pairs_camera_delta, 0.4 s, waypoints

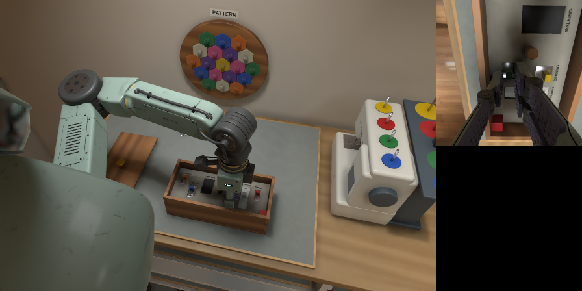R 32 131 802, 1 65 76, 22 -74 63, 15. Base. Camera 788, 0 -65 -76

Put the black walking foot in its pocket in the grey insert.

position x=+0 y=-8 z=-8 rotation rx=+0.1 ry=+0.0 rz=+0.0 grip=+1 | base forward=+0 left=+0 turn_left=+0.0
